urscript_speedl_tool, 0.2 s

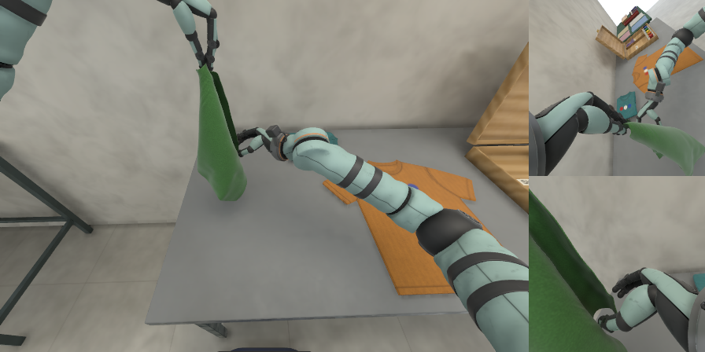R -72 321 410, -91 42 -3, -3 0 100, 44, tips 13 11 105, 18 68 106, 3 68 105. L -104 111 377, 0 100 0, -87 0 -50, 0, tips 11 -37 105, 19 -46 106, 3 -41 104. Base. Head 0 35. Camera 507, 0 72 69, 100 0 0

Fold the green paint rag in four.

speedl(in_tool([0.004, -0.001, 0.023, 0.00, 0.00, 0.00]), a=5) # right
rq_move(116) # right
set_thumb([0.000, 0.000, 0.000]) # right
set_index([0.000, 0.000, 0.000]) # right
set_middle([0.000, 0.000, 0.000]) # right
speedl(in_tool([0.000, 0.002, 0.000, 0.00, 0.00, 0.00]), a=5) # left
rq_move(255) # left
set_thumb([0.000, 0.000, 0.000]) # left
set_index([0.000, 0.000, 0.000]) # left
set_middle([0.000, 0.000, 0.000]) # left
set_base([0.000, 0.000, 0.00])
set_head([0.00, 0.00])
